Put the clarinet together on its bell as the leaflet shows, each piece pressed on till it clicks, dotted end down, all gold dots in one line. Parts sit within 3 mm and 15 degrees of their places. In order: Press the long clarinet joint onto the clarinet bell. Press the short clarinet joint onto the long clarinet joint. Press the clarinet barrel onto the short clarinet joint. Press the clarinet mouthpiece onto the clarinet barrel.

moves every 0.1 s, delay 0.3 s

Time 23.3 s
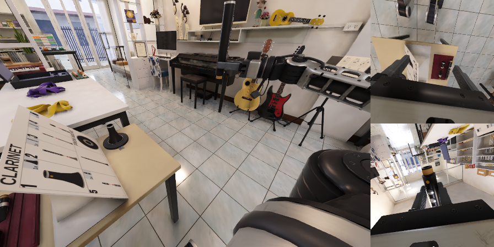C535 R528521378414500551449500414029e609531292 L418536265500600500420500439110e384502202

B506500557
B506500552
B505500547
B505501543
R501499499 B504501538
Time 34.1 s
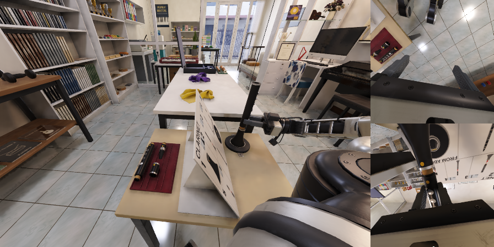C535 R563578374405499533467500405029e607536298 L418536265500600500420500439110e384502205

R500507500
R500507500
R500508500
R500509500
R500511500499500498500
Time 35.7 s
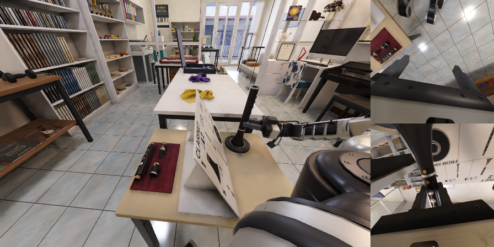C534 R563581374405498532467501405029e606536301 L418536266500600500420500439110e384502206

hold
hold
R501501500500500499517
hold
hold
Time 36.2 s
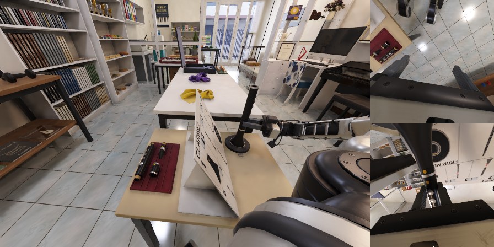C535 R563581374405499533467501405029e607536300 L418536265500600500420500439110e384502205

hold
R505500498
R514500495
R521499490
R522496486
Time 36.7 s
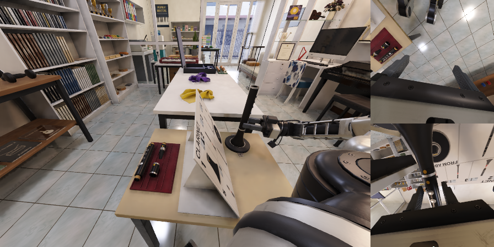C535 R564581373405500533467501405046e607536300 L418536265500600500420500439110e384502205

R519494484e507498484
R512493485
R506495490
R502498496
R500499499
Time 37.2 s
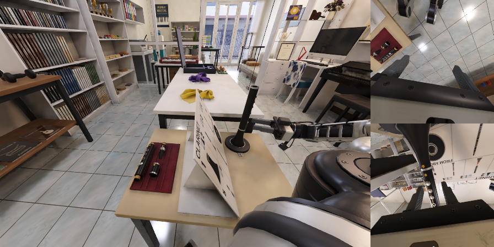C535 R574579366406500533467501406046e609535293 L418536265500600500420500439110e384502205

hold
hold
R500499500 L500499500
R500495500e500495500 L500495500e500495500
R500490500e500489500 L500489500e500489500
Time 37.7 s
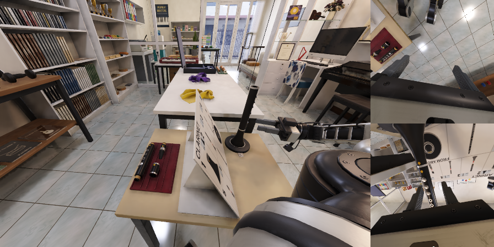C535 R574578365405500533467501405046e610534292 L418536265500600500420500439110e384502205

R500485500e500484501 L500484500e500484500
R500480500e500481500 L500480500e500481500
R500475500e501478498 L500476500e501478501
R500476500e501478498 L500476500e501478501
R500478500e500479499 L500478500e500479500
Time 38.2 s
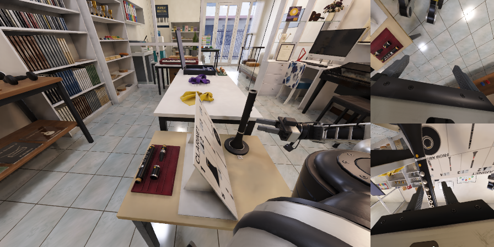C535 R574577365405500532468501405046e610535292 L418535265500600500420500439110e384503205

R500479500e500479500 L500479500e500479500
R500479500e500479500 L500479500e500479500
R500479500e500480500 L500480500e500479500
R500479500e500479500 L500480500e500479500
R500479500e500479500 L500479500e500479500
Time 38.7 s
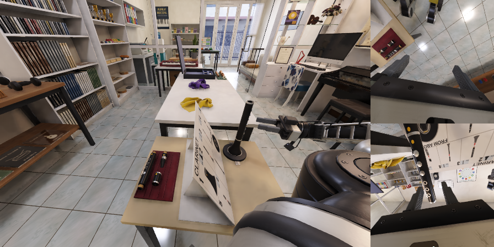C535 R574576365405500533467501405046e610535291 L418534266500600500420500439110e385503206

R500479500e500479500 L500479500e500479500
R500480500e500479500 L500479500e500479500
R500480500e500480501 L500480500e500480500
R500481500e500480500 L500481500e500481500
R500481500e500481500 L500482500e500481500
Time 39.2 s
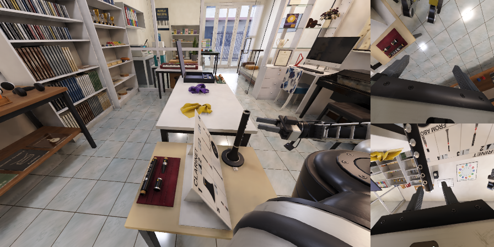C535 R574576365405500533467501405046e610534291 L418534266500600500420500439110e385502206

R500481500e500481500 L500481500e500481500
R500481500e500481500 L500480500e500481500
R500482500e500481500 L500481500e500481500
R500482500e500481501 L500483500e499481500
R500485500e499482503 L500486500e499482499
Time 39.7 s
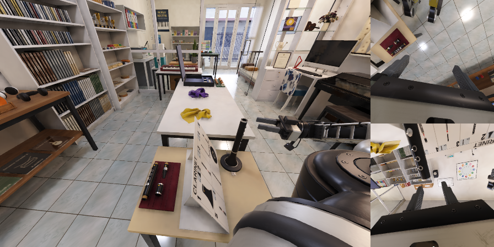C535 R574576365405500533467501405046e610534291 L418534265500600500420500439110e385502206

R500490500e499487503 L500490500e499487499
hold
hold
hold
hold
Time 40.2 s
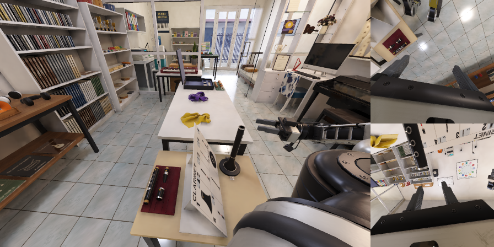C535 R574578365405500533467501405046e610534292 L418536265500600500420500439110e384502205

hold
R496493497501498499500
R491487496502495498500
R485485499504492495500
R479486504506489493500
R472487507508487492500
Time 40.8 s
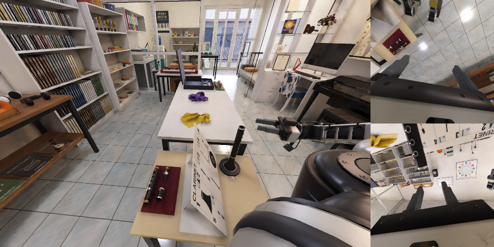C535 R572575364404501529471503404046e610533291 L418536266500600500420500439110e384502205

R467489507508487491500
R463491507508487490500
R460493507508487490500
R457496506508487489500
R455499505508488489500
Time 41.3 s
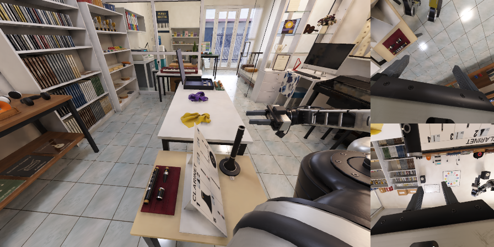C535 R559569367401513510493517402046e608532297 L418536266500600500420500439110e384502205

R453503504508488489500
R452506502509488489500
R452509501509489489500
R452511500508489488500
R452514499508489488500
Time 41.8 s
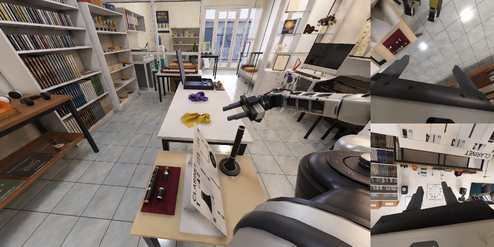C535 R534569370406533489522531407046e601534309 L418536266500600500420500439110e384502205

R452517498509489488500
R453520497509489488500
R454523496508489488500e471505526
R456526495508489488500
R458528494509489488500
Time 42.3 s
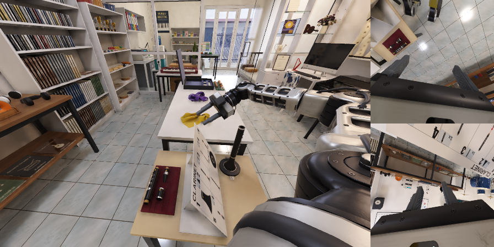C535 R504578369422558477551538423046e589539323 L418536266500600500420500439110e384502205

R459532493509490488500
R461533493509490488500
R463535493508490488500
R465537493509489488500
R468540492509489488500
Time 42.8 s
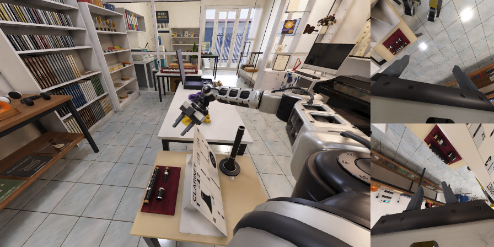C535 R483593366441576473572535440046e569543336 L418536266500600500420500439110e384502205

R471541491509490488500
R474542492510490488500
R477542492510490488500
R480542492510490488500
R484541493510490489500e458511495
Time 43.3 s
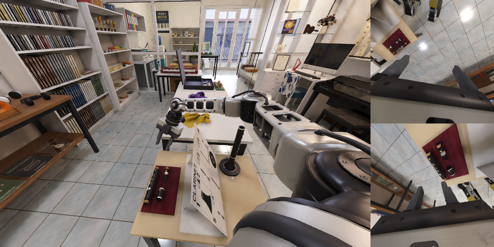C535 R465614361466591478589524462046e544548342 L418536266500600500420500439110e384502205

R487539494510491489500e461510492
R490536496510492490500e464512490
R493533496508493491500
R496530497507494493500
R498524498505496496500
